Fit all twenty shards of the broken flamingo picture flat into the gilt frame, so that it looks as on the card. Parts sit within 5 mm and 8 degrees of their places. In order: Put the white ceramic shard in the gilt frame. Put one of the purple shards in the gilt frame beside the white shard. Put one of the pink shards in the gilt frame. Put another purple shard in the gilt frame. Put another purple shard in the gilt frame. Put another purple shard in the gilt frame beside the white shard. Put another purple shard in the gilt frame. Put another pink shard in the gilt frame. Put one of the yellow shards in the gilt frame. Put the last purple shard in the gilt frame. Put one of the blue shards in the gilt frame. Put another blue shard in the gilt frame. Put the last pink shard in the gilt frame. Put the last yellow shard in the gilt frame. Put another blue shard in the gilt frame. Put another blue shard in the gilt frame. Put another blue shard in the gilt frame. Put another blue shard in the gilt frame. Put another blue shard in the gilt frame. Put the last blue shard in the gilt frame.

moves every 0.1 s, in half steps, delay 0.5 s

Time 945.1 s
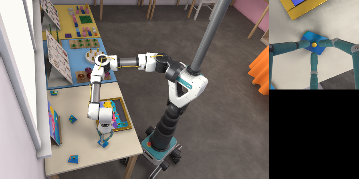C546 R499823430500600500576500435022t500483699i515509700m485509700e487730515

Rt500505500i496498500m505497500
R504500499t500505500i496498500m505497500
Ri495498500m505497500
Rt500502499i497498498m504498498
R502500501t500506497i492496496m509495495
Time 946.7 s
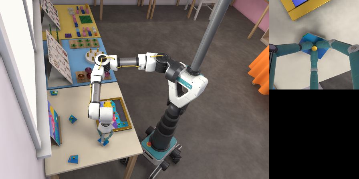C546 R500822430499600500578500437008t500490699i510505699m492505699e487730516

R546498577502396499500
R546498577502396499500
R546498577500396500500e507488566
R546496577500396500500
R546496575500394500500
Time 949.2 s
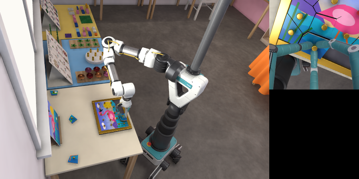C546 R530822483500600500476500597008t500490699i510505699m492505699e494724559

R502514499
R502510499t500505499i492496497m508495497
R502502499t500502500i497499499m503498499
Rt500499500i501500500m499500500
R502496501i501501500m499501500
Rt500498500i502501500m498501500
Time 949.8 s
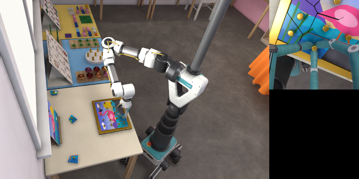C546 R530825482500600500474500597008t500490699i510505699m492505699e494725558

hold
Rt500499500
Rm498501500
Rt500499500
R502490499t500496500i503502500m496502500
R502474499m497502500
R499462496499502502500
R494460490499508502500
R483470477500522500500t500499500
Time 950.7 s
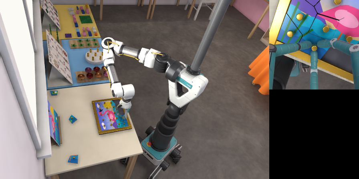C546 R530825482500600500474500597014t500487699i512507699m488507700e494725558

R464482455500540500500
R444492431500562500500e484498458
R422496406500582500500e478496434
R408498388500598500500
R400498380500606500500
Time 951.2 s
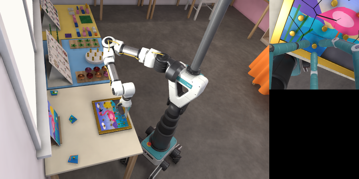C546 R529820481500600500477500597022t500483699i515509699m485509700e494724559

R399496377499610502500
R398496379498610501500
R398496379498610501500e489508410
R400498380498610501500e493506405
R399498377499610502500
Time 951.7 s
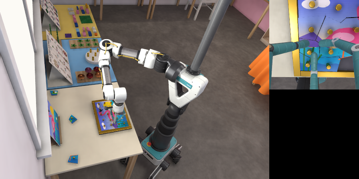C546 R515819465500600501527499596022t500483699i515509699m485509700e490723549

R399498377499610502500
R398496379499610502500
R398496379499610504500
R400496380499608504500
R400496380499608504500
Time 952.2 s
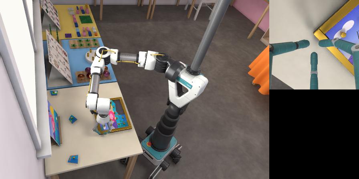C546 R493819441501600500587499550022t500483699i515509699m485509700e487725529

R408502388499600504500
R420512404499586504500
R440520430499566504500
R461522454497544503500
R480516476497524503500
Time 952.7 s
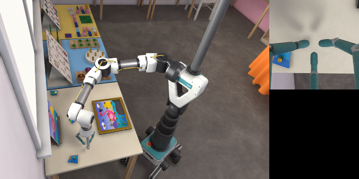C546 R472819416501600501597499474022t500483699i515509699m485509700e488728504

hold
R499502498499504502500
hold
hold
hold
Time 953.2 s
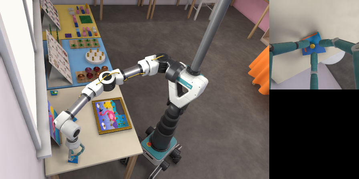C546 R457822399501600500571500430022t500483699i515509699m485509700e497732479

R504506501
R504514501
R504522501
R504520501t500502500i498499500m503498499
R503514503t500504500i496498500m505497499
R503508503m505497500
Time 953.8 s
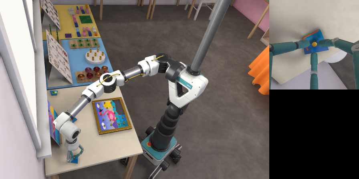C546 R456823398500600500569500427022t500483699i515509699m485509700e499733476

Rt500504500i496498500
R502500501t500504500i496498500m503498500
Ri496497500m504498500
Rt500504500i500499500m504498500
Rt500502499i496497498m503498498
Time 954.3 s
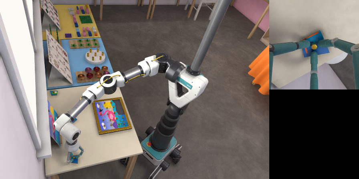C546 R456827398500600500569500428018t500484699i514508699m487507699e499735475

Rt500506498i490495496m508495496
Rt500505498i491495497m506496497
Ri492496497
R505496503
Ri493496497
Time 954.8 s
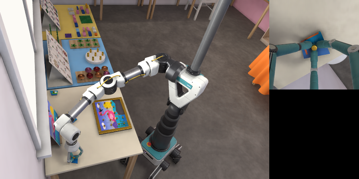C546 R456828398500600500569500428010t500488699i510506700m491505700e500736475

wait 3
R504480501
R503464503
R508450508499496502500
R514446518500490500500
R527450536500478500500
R542460559500468500500
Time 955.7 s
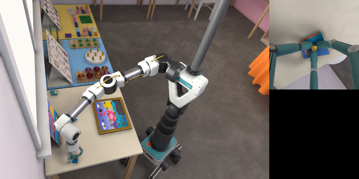C546 R457828399500600500569500428008t500489699i509506699m491505699e499736476

R561474587500452500500e452474616
R576484610500440500500
R587492623501432498500t500506498i493494497m508496497
R590496628502428499500t500507497i492494496m509496496
R592498628502426499500i491494496m510495496
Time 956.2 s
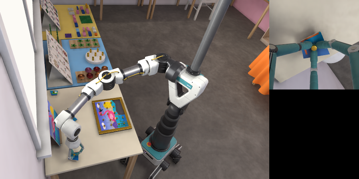C546 R458820401500600500572500431008t500489699i509506699m491504699e496731482

R590498628502426499500
R592498628503426497500m509495497
R589498630503428497500
R590498628502428499500e511488619
R590498628502428499500
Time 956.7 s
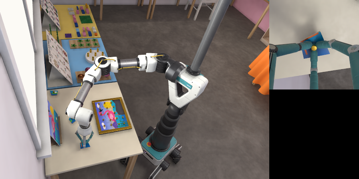C546 R472817422499600499594501465008t500489699i509505699m492505699e487726509

R590496628501428498500
R590498628502428499500
R590498628502428499500t500506498i492495497m507495497
R590498628502428499500t500504499i494496498m506496498
R590498628502428499500
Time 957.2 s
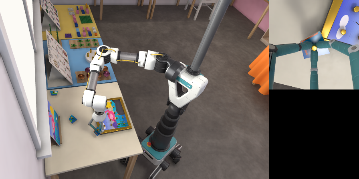C546 R488817445499600500599501511008t500490698i509505699m492505699e487724535

R586498625502430499500
R578498608501438498500
R563498588501448498500
R546506560500464500500
R529514537502478501500
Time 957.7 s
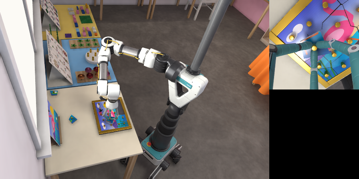C546 R508817474499600499578501562008t500489698i510506699m492505699e494723559

R516524519
R509528506502496499500
R504522501
hold
hold
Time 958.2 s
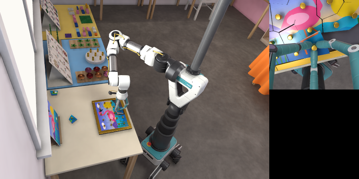C546 R523817495500600499546501589009t500489699i510505699m492505699e505722579

hold
hold
hold
hold
R501498498
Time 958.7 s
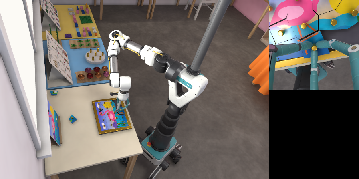C546 R525822497500600500542500591009t500489699i510505699m492505699e505723579

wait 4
R504498499499502502500
R505500497499504502500
R507502498
R504504499
R504510501
R502514501
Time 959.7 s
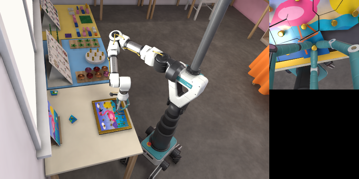C546 R525822497500600500542500591009t500489699i510505699m492505699e505723579

R502512499
R503508497
hold
Rt500504499i495497498m505497498
Rt500501500i498499500m501499500
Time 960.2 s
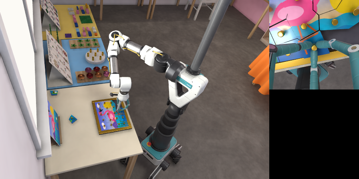C546 R525823497500600500543500590009t500489699i510505699m492505699e505723578

R502496501t500499500i501500500m499500500
Rt500499500i501501500m499501500
Rt500498500i502501500m498501500
Ri501501500
hold
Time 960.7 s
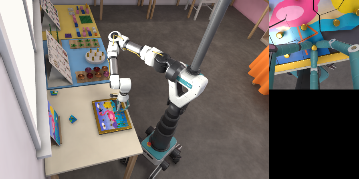C546 R525825496500600500543500590010t500488699i510506700m491505700e504723577

Rm498501500
hold
Rm498501500
R504498499
Rt500499500
hold
R504498501
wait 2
R504482501t500497500i503502500m498502500
R502466501500502500500
R496458501500506500500
R484464504501514498500
R458478509499532498500
